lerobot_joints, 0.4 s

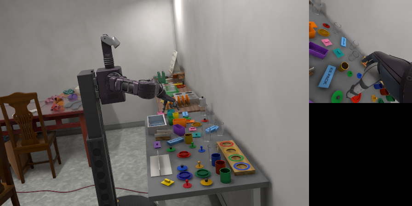R joints 86 62 -99 144 41 -81 88, 397 -157 250, 0 0 -100, 100 0 0, 61, tips 13 -11 103, 13 89 104, 5 36 63, -9 34 56, -18 33 50. Torso joints 767. Base. Camera 125 -1815 752, 10 96 -25, 98 -13 -11
{"j1.pos": 85.6, "j2.pos": 61.9, "j3.pos": -98.8, "j4.pos": 143.8, "j5.pos": 41.3, "j6.pos": -81.0, "j7.pos": 87.6, "grip.pos": 75, "thumb_x.pos": 12.7, "thumb_y.pos": -10.6, "thumb_z.pos": 103.2, "index_x.pos": 12.9, "index_y.pos": 88.8, "index_z.pos": 103.9, "middle_x.pos": 5.0, "middle_y.pos": 36.4, "middle_z.pos": 62.7, "ring_x.pos": -8.6, "ring_y.pos": 33.9, "ring_z.pos": 55.6, "little_x.pos": -18.2, "little_y.pos": 32.5, "little_z.pos": 50.5, "t1.pos": 767.1, "forward.pos": 0.0, "left.pos": 0.0, "turn_left.pos": 0.0}

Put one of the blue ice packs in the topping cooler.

{"j1.pos": 85.6, "j2.pos": 62.4, "j3.pos": -98.9, "j4.pos": 143.9, "j5.pos": 41.3, "j6.pos": -80.7, "j7.pos": 87.4, "grip.pos": 75, "thumb_x.pos": 12.5, "thumb_y.pos": -10.3, "thumb_z.pos": 103.3, "index_x.pos": 12.8, "index_y.pos": 88.9, "index_z.pos": 104.2, "middle_x.pos": 4.8, "middle_y.pos": 36.3, "middle_z.pos": 62.9, "ring_x.pos": -8.6, "ring_y.pos": 34.0, "ring_z.pos": 55.5, "little_x.pos": -18.1, "little_y.pos": 32.4, "little_z.pos": 50.7, "t1.pos": 767.1, "forward.pos": 66.1, "left.pos": 80.6, "turn_left.pos": 0.0}
